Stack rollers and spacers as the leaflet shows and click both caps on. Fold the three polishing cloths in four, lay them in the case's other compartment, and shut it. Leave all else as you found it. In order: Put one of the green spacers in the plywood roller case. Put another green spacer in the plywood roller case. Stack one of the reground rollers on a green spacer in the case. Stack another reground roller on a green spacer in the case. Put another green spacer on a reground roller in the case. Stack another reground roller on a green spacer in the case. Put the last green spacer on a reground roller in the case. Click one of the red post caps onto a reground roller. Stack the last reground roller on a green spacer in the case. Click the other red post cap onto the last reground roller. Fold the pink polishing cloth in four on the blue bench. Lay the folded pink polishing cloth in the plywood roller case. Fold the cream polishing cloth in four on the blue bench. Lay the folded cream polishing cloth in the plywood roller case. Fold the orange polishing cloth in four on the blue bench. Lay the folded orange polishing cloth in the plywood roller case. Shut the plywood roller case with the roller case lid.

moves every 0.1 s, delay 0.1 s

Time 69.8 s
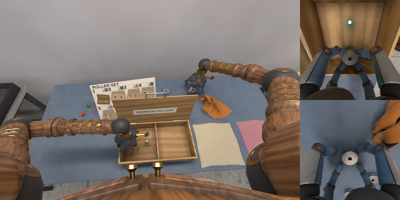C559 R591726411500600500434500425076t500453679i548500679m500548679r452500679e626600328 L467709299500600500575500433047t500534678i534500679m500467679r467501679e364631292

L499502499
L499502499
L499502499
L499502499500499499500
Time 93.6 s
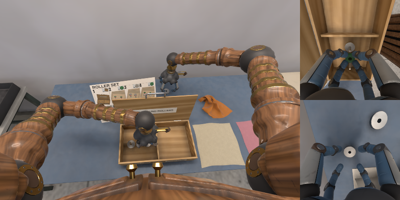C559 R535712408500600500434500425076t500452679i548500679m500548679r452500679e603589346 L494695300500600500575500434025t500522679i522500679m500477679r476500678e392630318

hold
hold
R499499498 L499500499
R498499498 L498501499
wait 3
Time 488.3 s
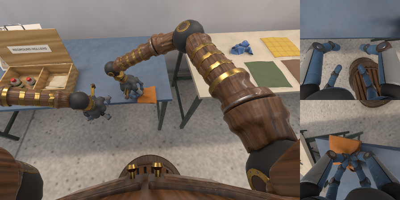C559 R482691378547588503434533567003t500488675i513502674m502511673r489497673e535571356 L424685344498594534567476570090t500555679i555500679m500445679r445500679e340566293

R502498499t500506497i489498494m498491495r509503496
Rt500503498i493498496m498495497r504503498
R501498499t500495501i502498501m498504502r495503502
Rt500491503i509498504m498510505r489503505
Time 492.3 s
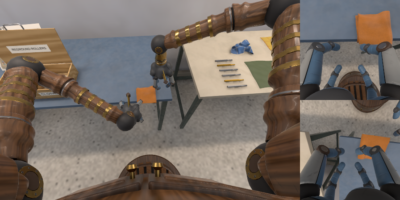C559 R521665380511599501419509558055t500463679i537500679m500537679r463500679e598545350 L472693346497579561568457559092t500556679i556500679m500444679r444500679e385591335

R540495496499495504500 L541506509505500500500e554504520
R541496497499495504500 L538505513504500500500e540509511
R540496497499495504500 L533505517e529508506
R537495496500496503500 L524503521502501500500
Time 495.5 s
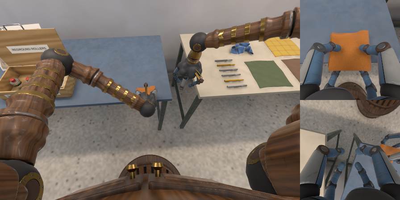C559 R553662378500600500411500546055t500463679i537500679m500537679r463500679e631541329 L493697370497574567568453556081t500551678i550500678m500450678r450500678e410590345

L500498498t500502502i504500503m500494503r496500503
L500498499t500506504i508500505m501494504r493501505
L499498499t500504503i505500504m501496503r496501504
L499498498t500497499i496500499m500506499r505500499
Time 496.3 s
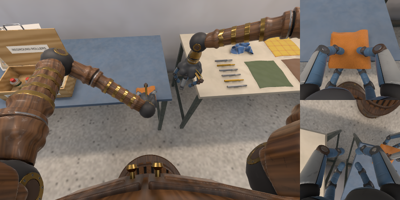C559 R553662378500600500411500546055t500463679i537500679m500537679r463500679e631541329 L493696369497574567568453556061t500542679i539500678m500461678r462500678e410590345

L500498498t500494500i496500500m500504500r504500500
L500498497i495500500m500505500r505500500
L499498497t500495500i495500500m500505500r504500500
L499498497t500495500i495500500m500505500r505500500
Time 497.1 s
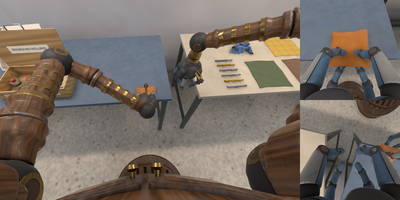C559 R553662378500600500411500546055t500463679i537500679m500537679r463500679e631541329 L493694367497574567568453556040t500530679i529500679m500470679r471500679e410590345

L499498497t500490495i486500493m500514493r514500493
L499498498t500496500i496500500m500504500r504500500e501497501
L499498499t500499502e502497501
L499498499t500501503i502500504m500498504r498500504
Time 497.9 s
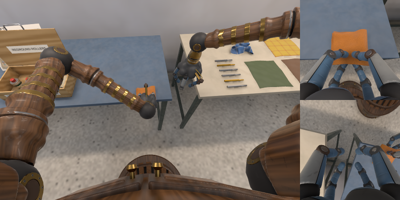C559 R553662378500600500411500546055t500463679i537500679m500537679r463500679e631541329 L494693366497574567568453556021t500520679i520500679m500479679r480500679e410589346

Lt500495500i495500500m500505500r505500500
Lt500495500i494500500m500506500r506500500
Lt500494500i494500500m500506500r506500500
Lt500494499i494499499m500506499r507501499
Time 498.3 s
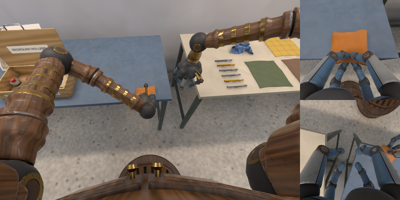C559 R553662378500600500411500546055t500463679i537500679m500537679r463500679e631541329 L493693366497574567568453556011t500515680i515501680m500484679r485499680e410589346

Lt500492499i492499499m501508499r509501499
Lt500496498i490499500m501509498r504501498
Li489499500m501504498
Lt500489494i486499491m501514492r516502491
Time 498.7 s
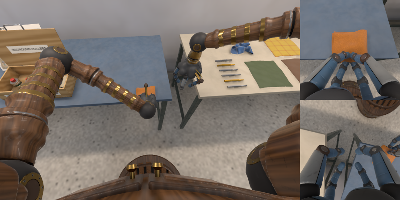C559 R553662378500600500411500546055t500463679i537500679m500537679r463500679e631541329 L493693366497574567568453556007t500513682i513501683m499486682r486498683e410589346

Lt500481490i475498482m502525484r528502485
Lt500475485i466498473m502535476r537502476
Lt500475485i466497474m502535476r537504475
hold
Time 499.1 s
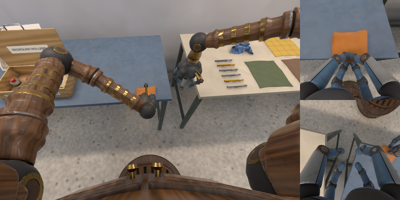C559 R553662378500600500411500546055t500463679i537500679m500537679r463500679e631541329 L493693366497574567568453556004t500511680i511503682m499487681r488496681e410589346

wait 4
L499496500
L498493501
L498490502
L498487502
L497483504
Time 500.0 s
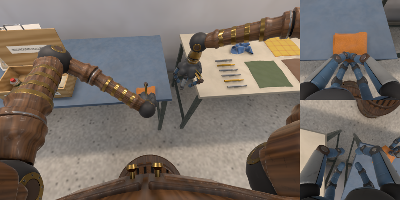C559 R553662378500600500411500546055t500463679i537500679m500537679r463500679e631541329 L493690367497574567568453556004t500511680i511503682m499487681r488496681e409587346

L497481505
L497480505
L498480504e496482502
L497482504e497485501
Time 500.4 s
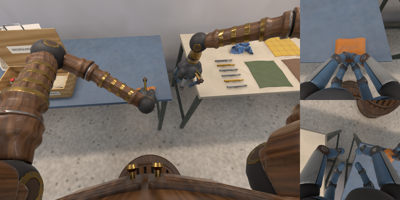C559 R553662378500600500411500546055t500463679i537500679m500537679r463500679e631541329 L492683369497574567568453556004t500511680i511503682m499487681r488496681e406581346

L498486503e497490500
L498489502
L498492501
hold
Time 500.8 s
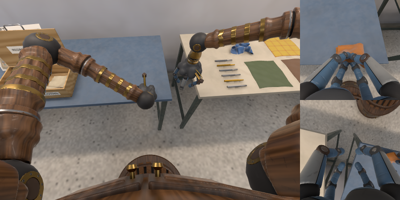C559 R553662378500600500411500546055t500463679i537500679m500537679r463500679e631541329 L492676371497574567568453556004t500511680i511503682m499487681r488496681e405576347

L499498500
hold
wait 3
L499499499
L497495499
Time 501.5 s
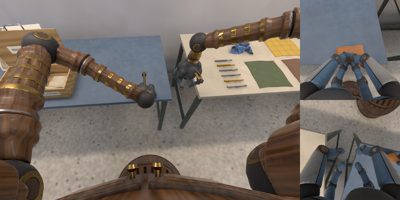C559 R553662378500600500411500546055t500463679i537500679m500537679r463500679e631541329 L491676372497574567568453556004t500511680i511503682m499487681r488496681e404575347

L494489500
L490483502
L487479502
L484474503500501501500
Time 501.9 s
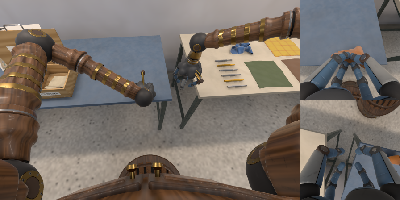C559 R553662378500600500411500546055t500463679i537500679m500537679r463500679e631541329 L489671372497574567568453556004t500511680i511503682m499487681r488496681e401572346

Re498503502 L481471504e479471492
L477472505500500500500e474472489
L473475505e471474486
L470478505e471473484
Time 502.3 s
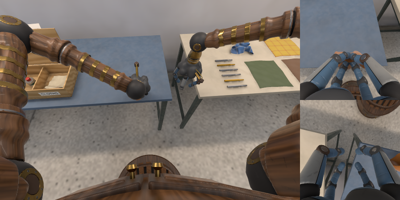C559 R553661378500600500411500546055t500463679i537500679m500537679r463500679e631541328 L481659374497574567569453556004t500511680i511503682m499487681r488496681e392559342

L468482506
L466485506499500500500
L465485506
L465486505
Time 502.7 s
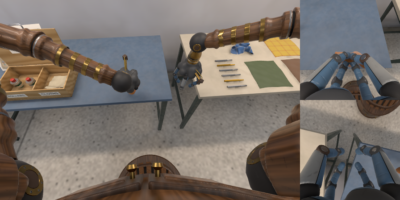C559 R553662378500600500411500546055t500463679i537500679m500537679r463500679e631541329 L467651377497575566569453556004t500511680i511503682m499487681r488496681e378549334

L465486505499500500500e473477474
L464485506e474475472
L465485506e474478471
L465486506e476480471
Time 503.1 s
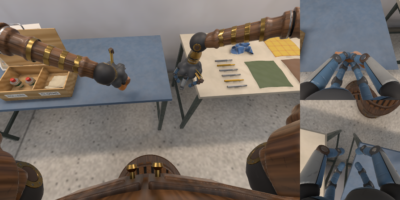C559 R554662378500600500411500546055t500463679i537500679m500537679r463500679e632541329 L452645380497576565569454557004t500511680i511503682m499487681r488496681e365539322

L465486506499500500500e474490469
L465487507e471501467
L464490507e476498469
L464491507500500499500e480496470
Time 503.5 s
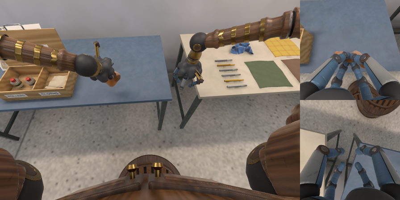C559 R554662378500600500411500546055t500463679i537500679m500537679r463500679e631541329 L437639384497577564569455557004t500511680i511503682m499487681r488496681e353534308

L465492507e479505470
L464494508499500500500e482506473
L463495509e488497477
L464496509e489498478
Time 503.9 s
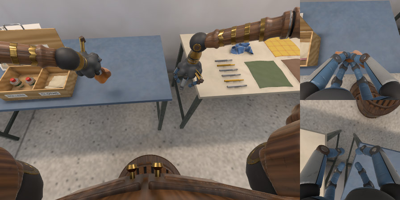C559 R554662378500600500411500546055t500463679i537500679m500537679r463500679e632541329 L421636388497577563568455558004t500511680i511503682m499487681r488496681e344533294

L464497509499500500500e486509477
L464497509e488508480
L464497509e493498484
L464497509500500500500
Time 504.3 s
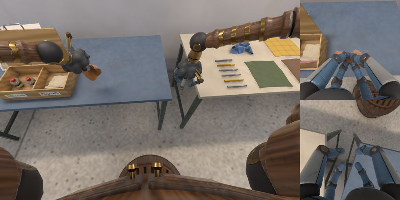C559 R554662378500600500411500546055t500463679i537500679m500537679r463500679e632541329 L405635392497578562568456558004t500511680i511503682m499487681r488496681e339534284

L464497509
L464497509499499500500e498496491
L464497508e495505490
L464497508499500500500e495506491
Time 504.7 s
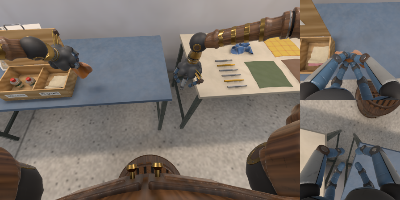C559 R554662378500600500411500546055t500463679i537500679m500537679r463500679e632541329 L388634397497579561568457559004t500511680i511503682m499487681r488496681e337531278

L464497509
L464496509
L464496509499500500500e498503497
L465497509e495513497
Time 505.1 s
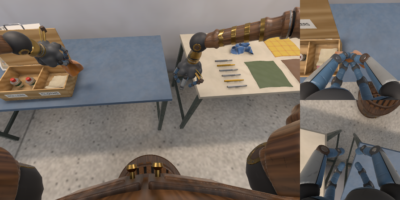C559 R554662378500600500411500546055t500463679i537500679m500537679r463500679e632541329 L372634402497580560568457560004t500511680i511503682m499487681r488496681e336531273

L465499510e496512499
L465501510499500501500e499508504
L465501510
L466501511499499500500
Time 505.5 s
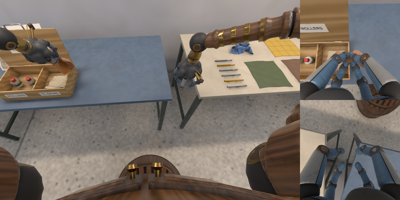C559 R554662378500600500411500546055t500463679i537500679m500537679r463500679e632541329 L356634407497581559568458560004t500511680i511503682m499487681r488496681e334534272

L466502511
L467504512499500500500
L467506512
L471510511499500501500
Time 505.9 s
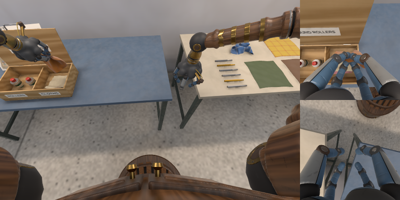C559 R554662378500600500411500546055t500463679i537500679m500537679r463500679e632541329 L340635412498582557568459561004t500511680i511503682m499487681r488496681e333540274

L476514510
L485520510499499501500
L492525509498499501500
L497526508
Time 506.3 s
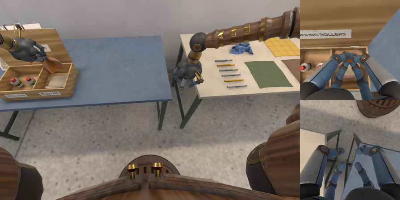C559 R554662378500600500411500546055t500463679i537500679m500537679r463500679e632541329 L330643417498583555568461562004t500511680i511503682m499487681r488496681e334550279

L500523506499500500500
L501517503
L501511502500500501500
L501505501
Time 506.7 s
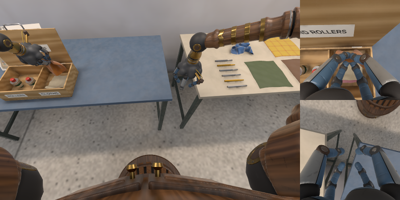C559 R554662378500600500411500546055t500463679i537500679m500537679r463500679e632541328 L328653420498585553568462563004t500511680i511503682m499487681r488496681e335558284

hold
hold
hold
hold
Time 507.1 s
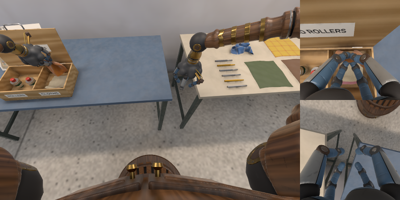C559 R554662378500600500411500546055t500463679i537500679m500537679r463500679e632541329 L328655421497585553568462563004t500511680i511503682m499487681r488496681e335559285

hold
hold
L503497498
hold
L502498499
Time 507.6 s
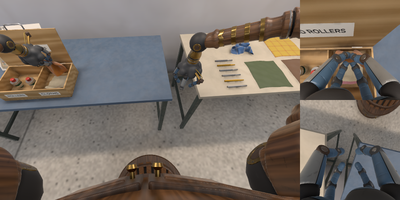C559 R554662378500600500411500546055t500463679i537500679m500537679r463500679e632541329 L329655421497584553568463563004t500511680i511503682m499487681r488496681e335558285

hold
hold
hold
hold
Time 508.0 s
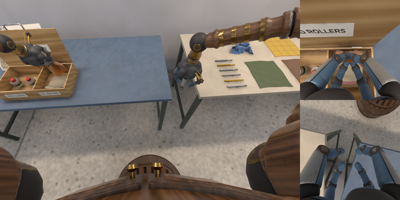C559 R554662378500600500411500546055t500463679i537500679m500537679r463500679e632541329 L329655421497585553568462563004t500511680i511503682m499487681r488496681e335558285

L501500498
L501503498
L501506498499500500500
L501508498
L501510497
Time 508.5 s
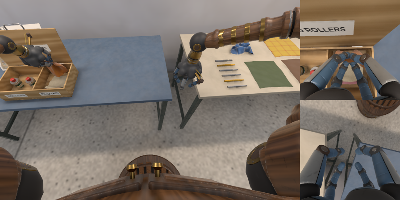C559 R554662378500600500411500546055t500463679i537500679m500537679r463500679e632541329 L329657421497585553568463563004t500511680i511503682m499487681r488496681e335559285

L501512495499499499500
L501512492498499499500
L502511490497500500500
L502510489497500500500
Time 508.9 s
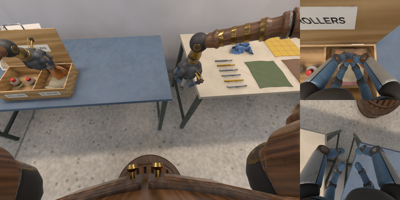C559 R554662378500600500411500546055t500463679i537500679m500537679r463500679e632541329 L329663419498586551567463565004t500511680i511503682m499487681r488496681e335562285

L502509489497500500500
L501509489496500500500
L501509489495500500500
L502509489494500500500
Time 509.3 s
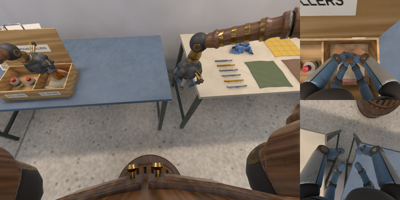C559 R554662378500600500411500546055t500463679i537500679m500537679r463500679e632541329 L329668414498589546567467566004t500511680i511503682m499487681r488496681e335563285

L502509489494500500500
L502509489495500500500
L502508489495500500500
L502507488494500500500
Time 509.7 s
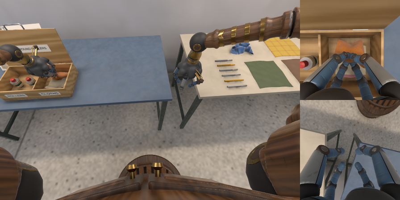C559 R554662378500600500411500546055t500463679i537500679m500537679r463500679e632541329 L329673409498592539567472569004t500511680i511503682m499487681r488496681e336564286

L502507489494500499500
L502506489495500499500
L502506489495500500500
L501506489494500500500
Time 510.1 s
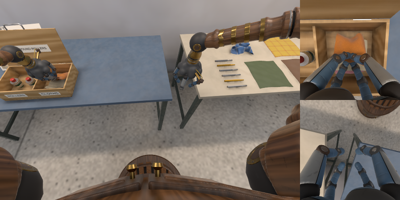C559 R554662378500600500411500546055t500463679i537500679m500537679r463500679e632541329 L330676404499595531567477571004t500510680i511503682m499487681r488496681e336565287

L501505490494500500500
L502505490494500500500
L502505489494500500500
L502504489495500500500
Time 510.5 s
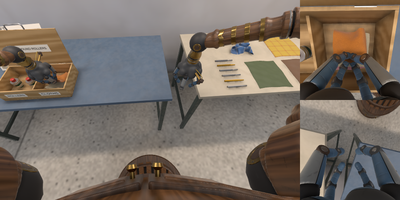C559 R554662378500600500411500546055t500463679i537500679m500537679r463500679e632541329 L330680400499597523567484572004t500510680i511503682m499487681r488496681e337565289

L502504489495500500500
L501503491495500500500
L501502492496500500500
L501501494497500500500
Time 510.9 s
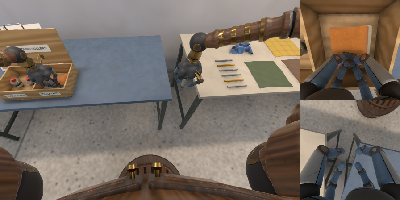C559 R554662378500600500411500546055t500463679i537500679m500537679r463500679e632541329 L330682395499599515567489573004t500510680i511502681m499487681r488496681e338565291

L502500496497500500500
L502500497
hold
hold
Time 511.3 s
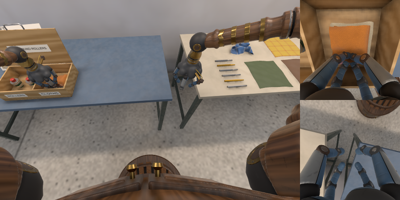C559 R554662378500600500411500546055t500463679i537500679m500537679r463500679e632541329 L330683394499599511567492574004t500510680i511502681m499487681r488496681e338566292

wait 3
Lr536504475
Lt500482488i473498481m501528482r529504481
Lt500494495i490498492m501512492r512504491
L501498499t500505499i503498497m501499497r499504496
Li504497497m501497498r497504497
Lt500505499i504497498m502497499r497505498
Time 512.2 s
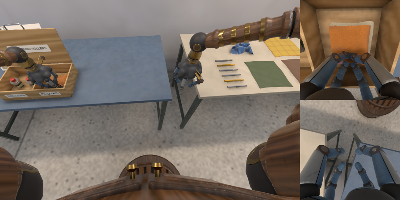C559 R554662378500600500411500546055t500463679i537500679m500537679r463500679e632541329 L330683393499599511567492574006t500512679i513503680m499487680r487496680e338566292

Li503497499m501497500r497504499
Lm501498500
Lt500503500i504499500m501496500r495501500
L501498499t500502500i503500501m500498500r497499501
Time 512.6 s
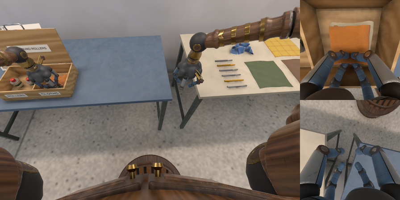C559 R554662378500600500411500546055t500463679i537500679m500537679r463500679e632541329 L330683393499599511567492574014t500517678i517499678m500483679r483501678e338566292

Lt500503500i503501501m500497500r497499501
L501497499t500503501i503501501m500497501r497499501
Lt500503500m500497500
L501497499t500504500i505500500m500495500r496499500
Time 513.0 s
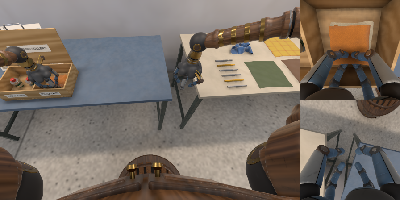C559 R554662378500600500411500546055t500463679i537500679m500537679r463500679e632541329 L330683393499599511567492574020t500520679i520500679m500480679r480501679e338565292

L501496499t500502500i502500500m500498500r498500500
L501496499t500505500i506500500m500494500r494500500
L501496499t500502500i502500500m500498500r498500500
Lt500507500i507500500m500493500r493500500
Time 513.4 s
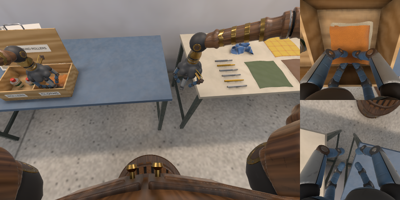C559 R554662378500600500411500546055t500463679i537500679m500537679r463500679e632541329 L330682393499599511567492574028t500524679i524500679m500476679r476500679e338565292

L501496499t500502500i502500500m500498500r498500500
L501495499t500507500i507500500m500493500r493500500
L501494499t500502500i503500500m500497500r498500500
L501493499t500507500i508500500m500492500r493500500
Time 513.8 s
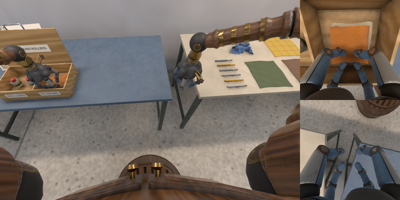C559 R554662378500600500411500546055t500463679i537500679m500537679r463500679e632541329 L330681393499599511567492574038t500529679i529500679m500471679r471500679e338564291

L501492499t500502500i503500500m500497500r497500500
L501490499t500506500i507500500m500493500r493500500
L501488499
L501484498t500504500
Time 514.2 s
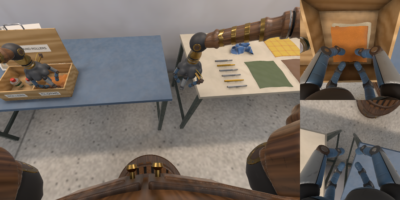C559 R554662378500600500411500546055t500463679i537500679m500537679r463500679e632541329 L330678393499599511567492574050t500535679i535500679m500465679r466500679e338562291

L501481497
L501476495r499500500
L501472492
L502469487
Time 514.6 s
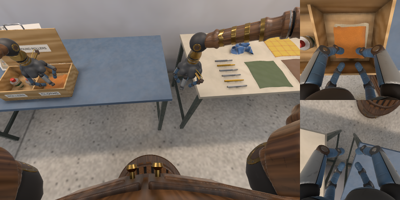C559 R554662378500600500411500546055t500463679i537500679m500537679r463500679e632541329 L330670392499599512567492574058t500539679i539500679m500461679r462500679e337557288

L502466482
L502467477
L502470473500500499500
L502476471
